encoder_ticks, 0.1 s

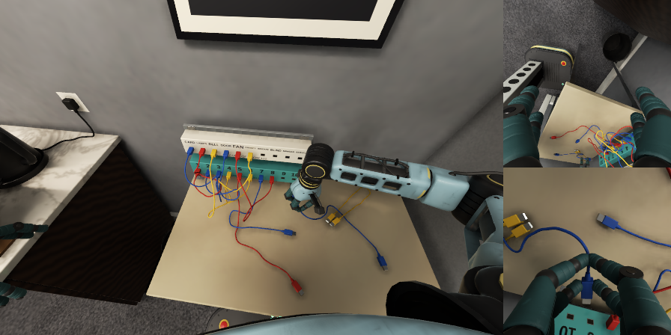R joints 56 59 -77 117 66 -82 -37, 403 -220 883, 3 0 -100, -8 100 0, 0, tips 19 -3 131, 19 6 132, -19 13 130, -19 -13 130. L joints 74 114 -79 120 109 -79 -167, 303 439 1021, 5 -26 -96, 99 16 1, 112, tips 19 66 131, 19 -66 131, -19 -66 131, -19 66 131. Torso joints 750. Base. Camera 127 -12 1446, 63 -11 -77, -17 -99 0
2687,2725,1169,3376,2799,1119,1623,0,19,-3,131,19,6,132,-19,13,130,-19,-13,130,2890,3349,1144,3408,3285,1147,145,112,19,66,131,19,-66,131,-19,-66,131,-19,66,131,750,0,0,2048

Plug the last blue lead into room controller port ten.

2684,2679,1166,3307,2784,1130,1801,0,19,26,111,19,-34,99,-19,-25,104,-19,24,105,2890,3348,1144,3408,3285,1148,145,112,19,66,131,19,-66,131,-19,-66,131,-19,66,131,751,0,0,2048
